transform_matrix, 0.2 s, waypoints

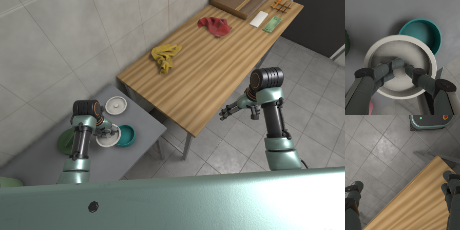R 437 -311 1013, 0 0 -100, 0 100 0, 126, tips 0 -75 146, 12 74 147, -12 74 147. L 429 281 899, 0 0 -100, 0 -100 0, 8, tips 0 12 144, 12 -6 145, -12 -19 147. Base. Camera 117 -4 1658, 46 -3 -89, -6 -100 0
right matrix: -1.000 0.000 -0.002 0.437 0.000 1.000 0.000 -0.311 0.002 0.000 -1.000 1.013; gripper: 0.126; thumb: 0.000 -0.075 0.146; index: 0.012 0.074 0.147; middle: -0.012 0.074 0.147
left matrix: 1.000 0.004 -0.004 0.429 0.004 -1.000 0.001 0.281 -0.004 -0.001 -1.000 0.899; gripper: 0.008; thumb: 0.000 0.012 0.144; index: 0.012 -0.006 0.145; middle: -0.012 -0.019 0.147
base: 0.000 0.000 0.000

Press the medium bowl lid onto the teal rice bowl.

right matrix: -1.000 0.000 -0.001 0.437 0.000 1.000 0.000 -0.311 0.001 0.000 -1.000 1.013
left matrix: 1.000 0.005 0.001 0.451 0.005 -1.000 0.001 0.251 0.001 -0.001 -1.000 0.876; gripper: 0.000; thumb: 0.000 -0.017 0.127; index: 0.012 0.005 0.140; middle: -0.012 0.014 0.129
